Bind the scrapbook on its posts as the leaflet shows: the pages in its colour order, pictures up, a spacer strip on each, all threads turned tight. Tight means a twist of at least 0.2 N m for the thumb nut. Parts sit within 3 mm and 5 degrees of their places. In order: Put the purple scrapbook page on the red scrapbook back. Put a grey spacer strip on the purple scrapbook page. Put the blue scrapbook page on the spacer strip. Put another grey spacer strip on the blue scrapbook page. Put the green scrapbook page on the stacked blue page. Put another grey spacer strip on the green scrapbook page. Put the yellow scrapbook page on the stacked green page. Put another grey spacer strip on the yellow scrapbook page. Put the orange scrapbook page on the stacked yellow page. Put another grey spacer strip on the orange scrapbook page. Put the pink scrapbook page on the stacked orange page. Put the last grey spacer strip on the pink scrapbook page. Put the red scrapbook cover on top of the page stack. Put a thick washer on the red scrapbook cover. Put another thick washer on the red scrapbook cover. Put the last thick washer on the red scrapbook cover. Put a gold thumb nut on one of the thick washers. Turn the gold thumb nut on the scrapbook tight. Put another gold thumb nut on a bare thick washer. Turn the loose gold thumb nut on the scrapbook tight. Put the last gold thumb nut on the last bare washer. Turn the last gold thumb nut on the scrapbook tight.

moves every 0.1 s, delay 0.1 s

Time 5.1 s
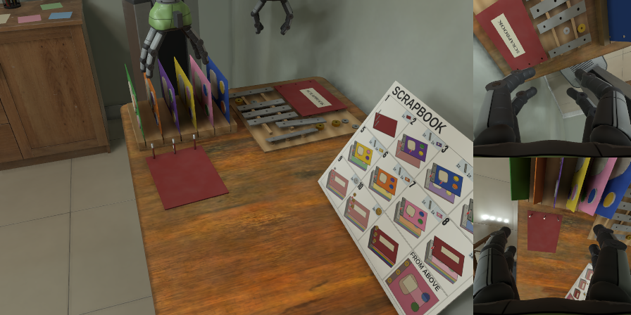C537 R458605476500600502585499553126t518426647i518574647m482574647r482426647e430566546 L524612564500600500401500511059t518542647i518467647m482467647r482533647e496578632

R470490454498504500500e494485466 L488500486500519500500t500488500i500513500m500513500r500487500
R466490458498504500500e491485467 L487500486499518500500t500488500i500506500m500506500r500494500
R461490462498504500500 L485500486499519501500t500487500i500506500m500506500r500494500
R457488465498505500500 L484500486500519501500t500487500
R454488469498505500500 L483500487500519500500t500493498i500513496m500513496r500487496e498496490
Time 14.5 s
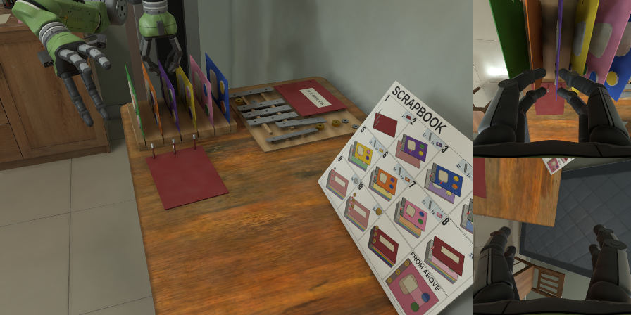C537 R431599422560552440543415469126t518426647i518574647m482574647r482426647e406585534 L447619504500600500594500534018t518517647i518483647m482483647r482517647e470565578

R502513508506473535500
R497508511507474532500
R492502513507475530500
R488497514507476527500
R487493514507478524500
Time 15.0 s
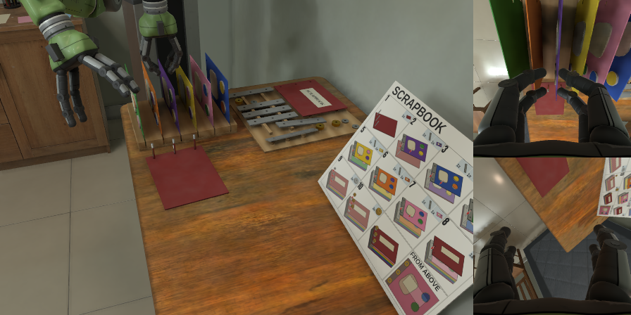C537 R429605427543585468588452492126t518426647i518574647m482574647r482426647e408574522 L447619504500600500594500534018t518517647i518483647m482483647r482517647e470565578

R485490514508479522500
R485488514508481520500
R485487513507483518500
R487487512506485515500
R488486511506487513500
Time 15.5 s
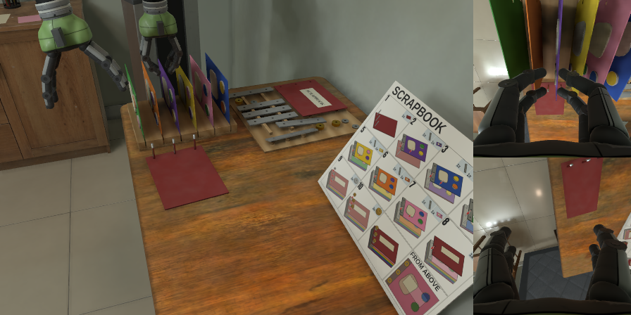C537 R420600434516598490597486522126t518426647i518574647m482574647r482426647e412562514 L447619504500600500594500534018t518517647i518483647m482483647r482517647e470565578

R489487509505489511500
R492489508504492508500
R494490506503494506500
R496493505503496504500
R498496504502498502500
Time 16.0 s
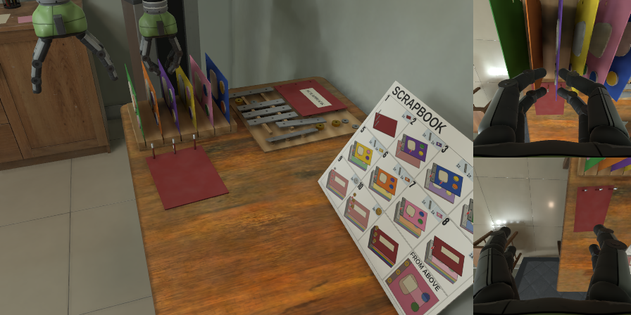C537 R415595437501600499593499537126t518426647i518574647m482574647r482426647e414555512 L447619504500600500594500534018t518517647i518483647m482483647r482517647e470565578

hold
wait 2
Rt500497498i500503498m500503498r500497498
Rt500488493i500512494m500512494r500488494
Rt500479486i500522487m500522487r500478487
Rt500476483i500525484m500525484r500475484
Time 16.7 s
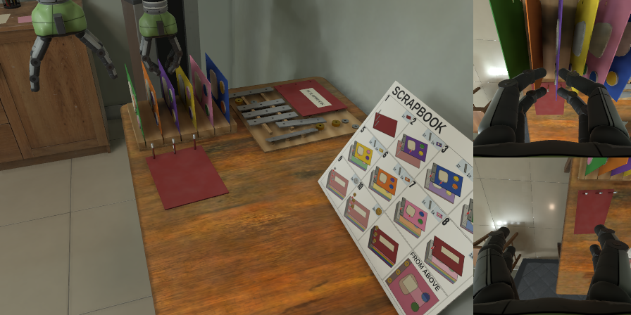C537 R415594437500600500592499538126t518422645i518577645m482577645r482423645e414554512 L447618504500600500594500534018t518517647i518483647m482483647r482517647e470565578

Rt500483487m500519487r500481487
Rt500492493i500510492m500510492
hold
Rt500500499
hold
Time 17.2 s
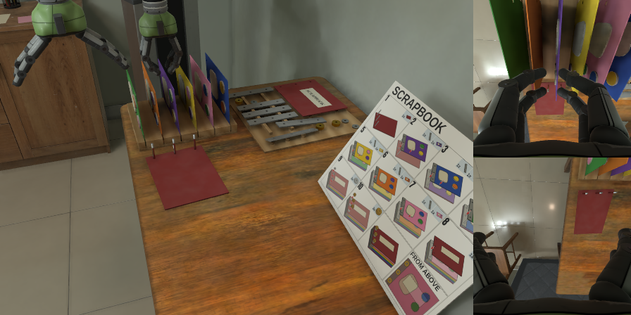C537 R415594437500600500593499538126t518399627i518602629m482602629r482398629e414554512 L447618504500600500594500534018t518517647i518483647m482483647r482517647e470565578

L503503503
L507509504500500501500
L508515505
L506518505
L503517503
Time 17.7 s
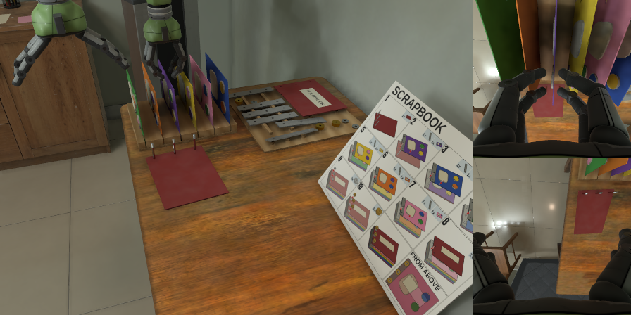C537 R415594437500600500593499538126t518399627i518602629m482602629r482397629e414554512 L449623505499600500594500534018t518517647i518483647m482483647r482517647e472568579

L501514502
L500507502
hold
hold
Lt500498500i500502500m500502500r500498500
Lt500495500i500505500m500505500r500495500
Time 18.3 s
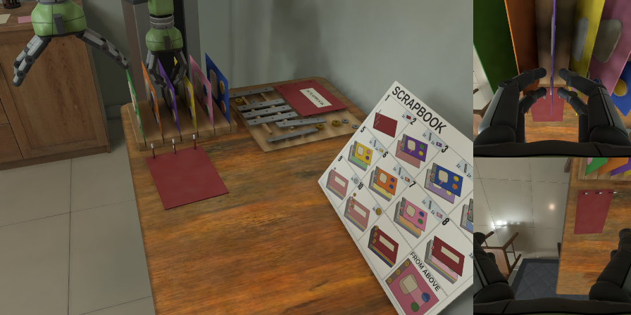C537 R415594437500600500593499538126t518399627i518602629m482602629r482397629e414554512 L449628505499600500594500534018t518517647i518483647m482483647r482517647e472570580

Lt500495500i500505500m500505500r500495500
Lt500495500i500506500m500506500r500494500
Lt500495500i500506500m500506500r500494500
Lt500495500i500506500m500506500r500494500
Lt500495500i500506500m500506500r500494500
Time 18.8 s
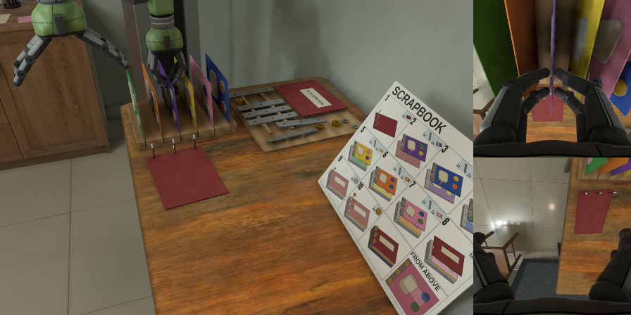C537 R415594437500600500593499538126t518399627i518602629m482602629r482397629e414554512 L449628505499600500594500534003t518510647i518490647m482490647r482510647e472570580

Lt500498499i500503499m500503499r500497499
Lt500489494i500516491m500516491r500484491
Lt500480487i500530480m500530480r500470480
Lt500473483i500537472m500537472r500462472
Lt500475484i500536474m500536474
Lr500464474
hold
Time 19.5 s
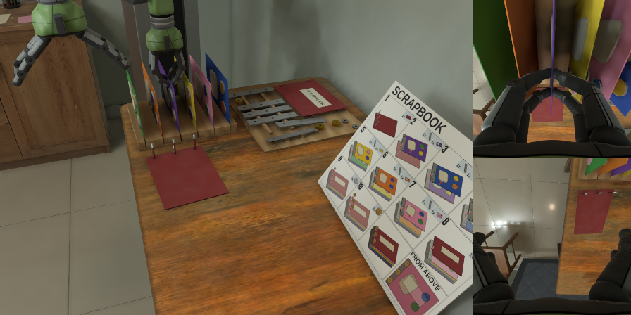C537 R415594437500600500593499538126t518399627i518602629m482602629r482397629e414554512 L450628505500600500594500534000t518506645i518494646m482494645r482506645e472570580

hold
R505498507500500499500 L501489501
R511498512501500497500e502495507 L501477501e500495497
R516497518502500495500 L501466498
R520496522503500493500e502488514 L503459495e499488493
R524496526504499492500 L504452491
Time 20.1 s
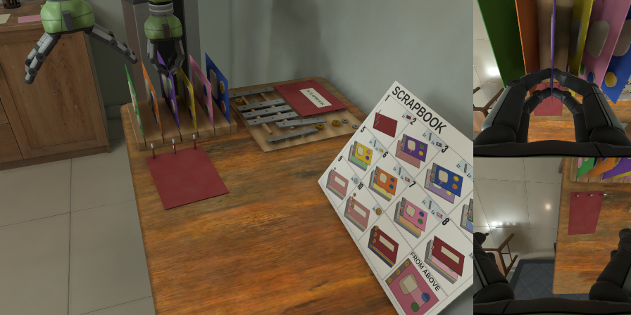C537 R420594442506600502592494538126t518399627i518602629m482602629r482397629e415553515 L450618504499600500594501534000t518506645i518494646m482494645r482506645e472568579

R527496529504499491500 L505450487
R529496530504500490500 L506448485
R529496530505500490500 L507448486
R529495530505500490500 L514449489500500502500
R529496531505499490500 L522453492499500504500
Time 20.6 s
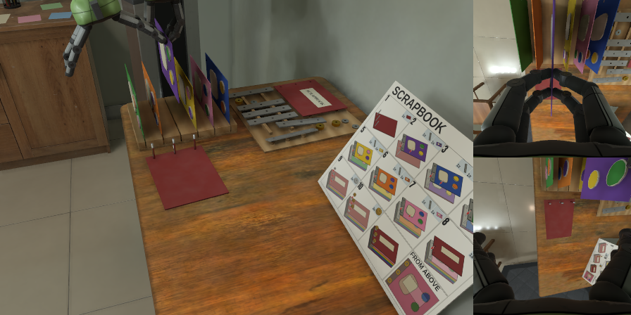C537 R434592457522597508590477537126t518399627i518602629m482602629r482397629e417550526 L453592496499600500594501534000t518506645i518494646m482494645r482506645e472552570

R530496531505499490500 L536467498497499506500
R530496531505500490500e503505515 L547479504496499509500
R529496531505500490500e502511514 L554490510496499510500
R529497530505499489500e502512514 L555494511496499511500
R529496530505499489500e502510515 L555496511497499511500
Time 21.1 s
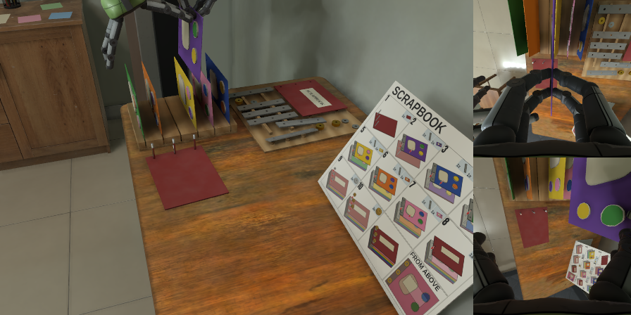C537 R450590472538591515584459535126t518399627i518602629m482602629r482397629e418552537 L475579497485599494592516535000t518506645i518494646m482494645r482506645e486546571

R529497530505500490500 L554496511497499511500
R528497530505500490500e503514515 L554497511496499511500e536493516
R529497530505499490500e503519514 L554497511496499511500e521490511
R529496530504499490500 L555496511496499511500
R530497530504500490500 L553496511496499511500
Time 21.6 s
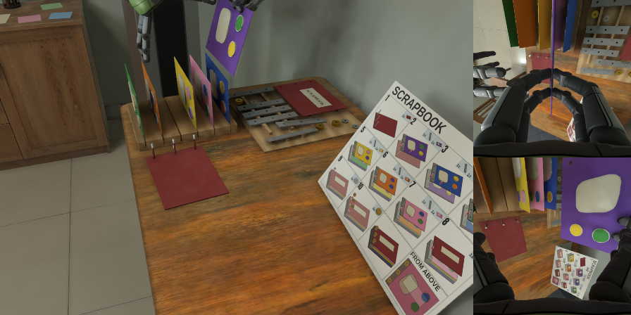C537 R465588488553582522575442532126t518399627i518602629m482602629r482397629e419558546 L502577501466593486586536535000t518506645i518494646m482494645r482506645e505547580

R530496530505500489500 L550495510496499510500
R529498531505499489500 L543497509497499509500
R528497530504499490500 L532498507497499506500
R528497530504499490500 L522498506498499504500
R528497530505500490500 L511498504
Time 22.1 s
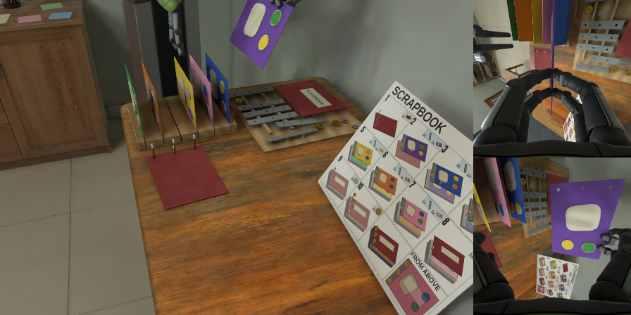C537 R481586503566569528564428527126t518399627i518602629m482602629r482397629e420566556 L524576505452586480579552533000t518506645i518494646m482494645r482506645e520546584

R528497530505500489500
R528498529504499490500
R527500527503499491500
R525504521503500494500
R521507515502500496500
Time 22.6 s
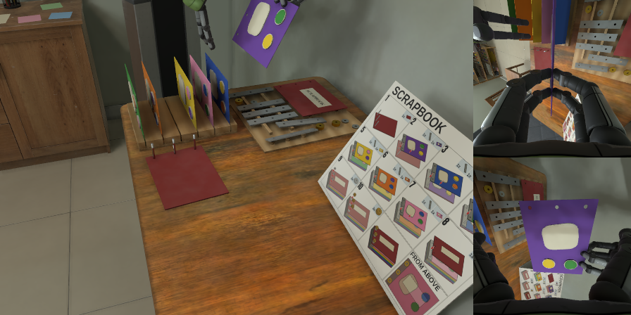C537 R496586518577556533551417522126t518399627i518602629m482602629r482397629e420573565 L526576506452585480578552533000t518506645i518494646m482494645r482506645e522545584

R515508510
R510506507
R505503503
Re503522494
Re503522494
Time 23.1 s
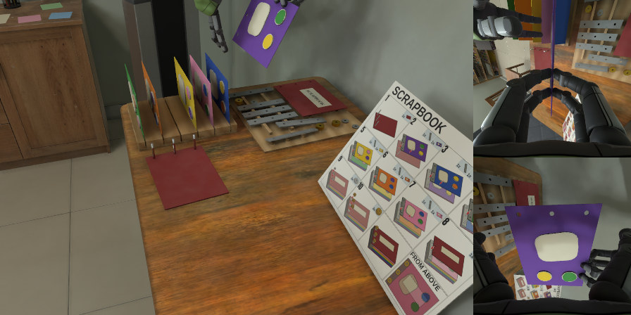C537 R502589521578553534549415521126t518399627i518602629m482602629r482397629e421576567 L526576506452585480578552533000t518506645i518494646m482494645r482506645e522545584

Re502515496
hold
R500499502
hold
hold
hold
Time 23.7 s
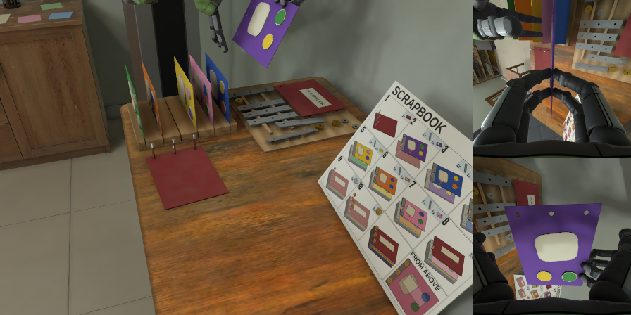C537 R502589521578553533549415521126t518399627i518602629m482602629r482397629e422581566 L526576506452585480578552533000t518506645i518494646m482494645r482506645e522545584

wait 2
R506503502500500499500i500499500m500499500r500501500
R512507504500500498500t500501500
R516509505500500498500t500501501
R517509505500500497500
R515508505i500503498m500503498
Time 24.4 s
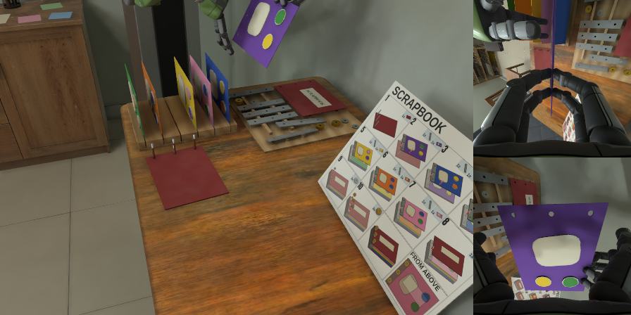C537 R507591522579552534547414521126t518400627i518598631m482598631r482399629e423582566 L526576506452585480578552533000t518506645i518494646m482494645r482506645e522545584

R512507504500500498500
R506504503
R502501502
hold
Rt500503502i500497502m500497502r500503502
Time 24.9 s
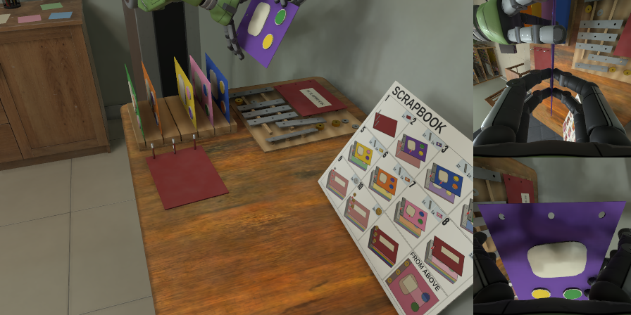C537 R512594523580549534545413521126t518400628i518601629m482601629r482399630e424584566 L526576506452585480578552533000t518506645i518494646m482494645r482506645e522545584

Rt500508507i500490506m500490506r500510506
Rt500512510i500487509m500487509r500513509
Rt500512510i500487508m500487508r500513508
Rt500511508i500489507m500489507r500511507
Rt500501500i500496502m500496502r500505502
Rt500509504i500480509m500480509r500519509 L499499502500500501500
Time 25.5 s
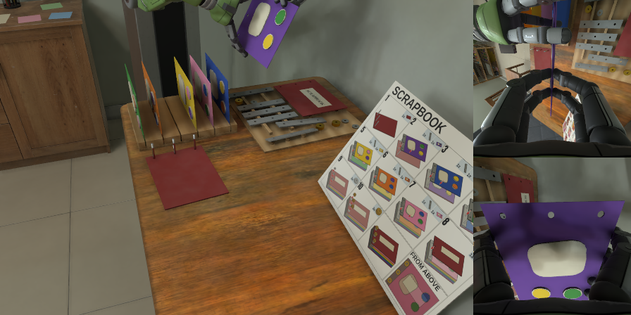C537 R512594523580549534545413521126t518411638i518590637m482590637r482410637e424584566 L526576506452585480578552533000t518506645i518494646m482494645r482506645e522545584

Rt500521508i500463513m500463513r500536512
Rt500530510i500450513m500450513r500550513
Ri500453512
Rr500549512
hold
hold
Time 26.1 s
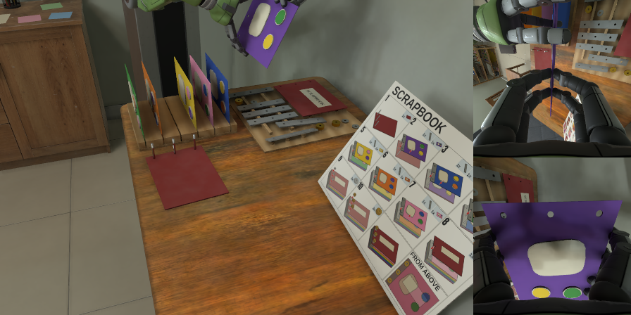C537 R512594523580549534545413521126t518414638i518586638m482586638r482413638e423584566 L526576506451585480578553533000t518506645i518495645m482494645r482505645e522545584

Lt500487493i500520489m500520489r500480489
Lt500499500i500501500m500501500r500499500
Lt500501500i500499500m500499500r500501500
Lt500501500i500498500m500499500r500501500
R500499501500500500500 Lt500501499i500498499m500499499r500501499
Lt500502499i500498499m500498499r500502499
Lt500507500i500493500m500493500r500507500
Lt500508501i500493501r500509501
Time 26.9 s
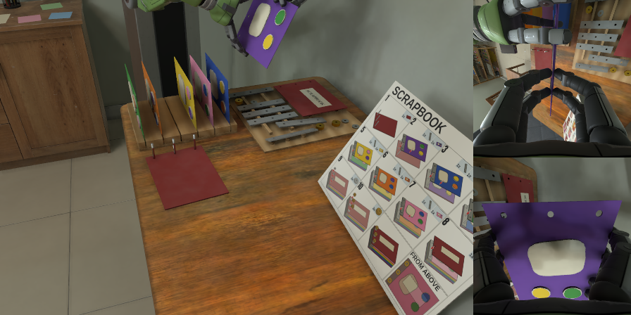C537 R512594523580549534545413520126t518414638i518586638m482586638r482413638e423584566 L526576506451585480578553533002t518510646i518492645m482491646r482509646e522545584

Lt500505501
Li500497501r500503501
hold
Lr500499500
Li500499500
hold
Ri500455511m500455511r500549512
R497503501
R493512499
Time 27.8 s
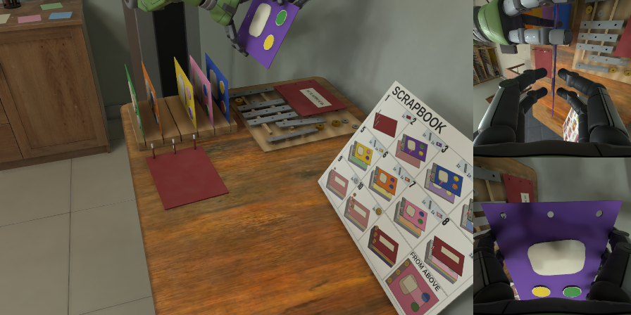C537 R512595523580549534545413520126t518414638i518586638m482586638r482413638e423584566 L526576506451585480578553533016t518516647i518484647m482485646r482516647e522545584

R487518492499500502500
R481520483498500506500
R477515474496500510500 L499502501500498499500t500506500i500494500m500493500r500506500
R475508467494500514500 L499508502502495499500t500508500i500491500m500491500r500508500
R474503462493500516500 L499516503504491499500i500492500r500508500
